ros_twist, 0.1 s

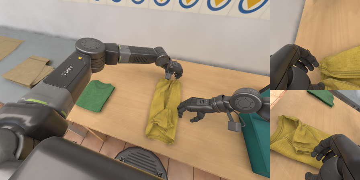R 347 -143 79, -12 2 -99, 20 98 -1, 35, tips 15 22 124, 21 72 126, 4 72 125, -13 72 121, -28 75 109. L 599 -50 69, 19 -1 -98, -43 90 -9, 35, tips 14 -22 124, 21 -72 125, 4 -72 125, -13 -73 122, -27 -74 110. Base. Head 18 51. Camera 87 22 566, 56 20 -80, 32 -95 -2

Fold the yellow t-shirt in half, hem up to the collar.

right_twist: {linear: {x: 0.141, y: -0.037, z: 0.044}, angular: {x: 0.04, y: -0.18, z: -0.46}}
right_gripper: {position: 0.036}
right_thumb: {thumb_x: 0.000, thumb_y: 0.000, thumb_z: 0.000}
right_index: {index_x: 0.000, index_y: 0.000, index_z: 0.000}
right_middle: {middle_x: 0.000, middle_y: 0.000, middle_z: 0.000}
right_ring: {ring_x: 0.000, ring_y: 0.000, ring_z: 0.000}
right_little: {little_x: 0.000, little_y: 0.000, little_z: 0.000}
left_twist: {linear: {x: 0.007, y: 0.049, z: 0.028}, angular: {x: -0.10, y: 0.04, z: 0.26}}
left_gripper: {position: 0.035}
left_thumb: {thumb_x: 0.000, thumb_y: 0.000, thumb_z: 0.000}
left_index: {index_x: 0.000, index_y: 0.000, index_z: 0.000}
left_middle: {middle_x: 0.000, middle_y: 0.000, middle_z: 0.000}
left_ring: {ring_x: 0.000, ring_y: 0.000, ring_z: 0.000}
left_little: {little_x: 0.000, little_y: 0.000, little_z: 0.000}
cmd_vel: {linear: {x: 0.000, y: 0.000}, angular: {z: 0.00}}
head: {pan: 0.00, tilt: 0.00}
